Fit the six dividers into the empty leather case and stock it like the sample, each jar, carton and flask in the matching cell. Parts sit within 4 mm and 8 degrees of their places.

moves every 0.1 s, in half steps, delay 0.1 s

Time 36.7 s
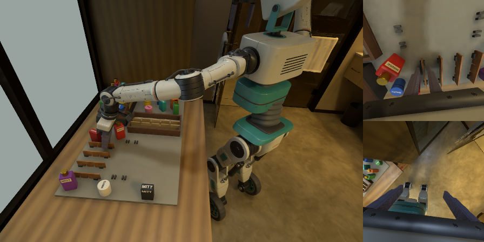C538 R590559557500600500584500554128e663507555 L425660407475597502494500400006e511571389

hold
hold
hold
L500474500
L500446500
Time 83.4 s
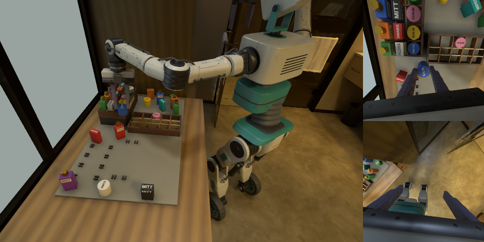C538 R590559557500600500584500554128e663508555 L446629440501599488597502525041e503568398

L605522532501434497500e529490468
L604524530503434497500e527490473
L606524530502432495500
L605522532503432497500
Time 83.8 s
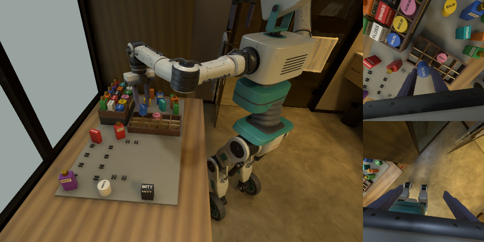C538 R590559557500600500584500554128e663508555 L468634446507599491573501568041e510566391

L605524532501434497500
L604524530501434497500
L600522530501436497500e520496484
L590522527501442497500e515502488
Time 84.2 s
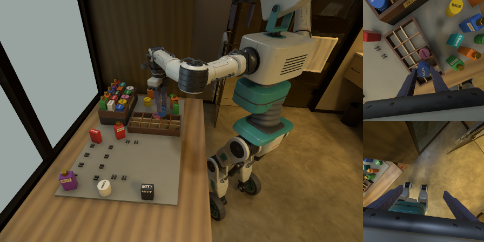C538 R590559557500600500584500554128e663508555 L488638452509599495537501593041e514563387

L561524521501460497500e508496493
L532524512501478497500e502496499
L512516504
hold
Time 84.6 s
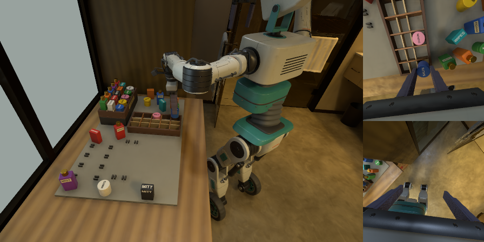C538 R590559557500600500584500554128e663508555 L502643456511599499506500600041e516563386

hold
hold
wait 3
L498498501
hold
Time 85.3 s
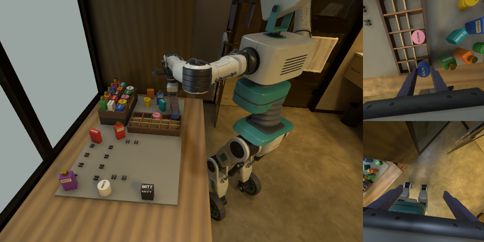C538 R590559557500600500584500554128e663508555 L503644456512599499506500600041e516563386

hold
hold
L503504501
L504508501
L502510499
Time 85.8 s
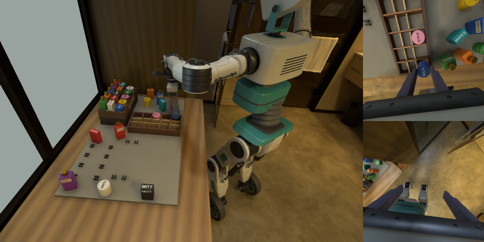C538 R590559557500600500584500554128e663508555 L503644456512599499506500600041e516563386

L501514497
L502520499
L500526500
L498526501
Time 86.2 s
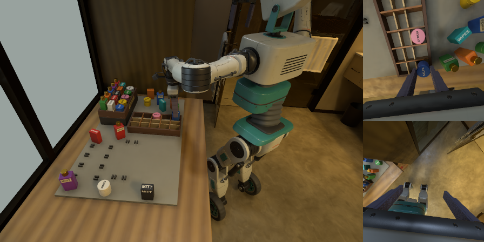C538 R590559557500600500584500554128e663508555 L503648456512599499506500600041e515563386

L500526500503500501500
L500520500
L500512500500500500500
L500506500
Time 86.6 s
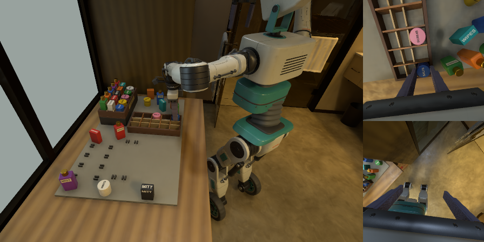C538 R590559557500600500584500554128e663508555 L503653456511599500506499600041e514563388

L500502500
hold
hold
L500502500500500500510
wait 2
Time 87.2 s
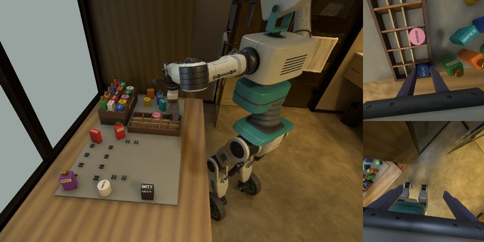C538 R590559557500600500584500554128e663508555 L503654456511599500506500600041e514563388

hold
hold
hold
L500472500
L498442507500506500500
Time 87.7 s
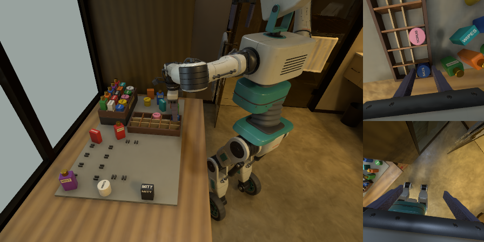C538 R590559557500600500584500554128e663508555 L503653456511599500506500600051e514563388

L498426530499524504500e483514512
L497428556500542506503e454528538
L493450575503556508500
L490476584503564508504
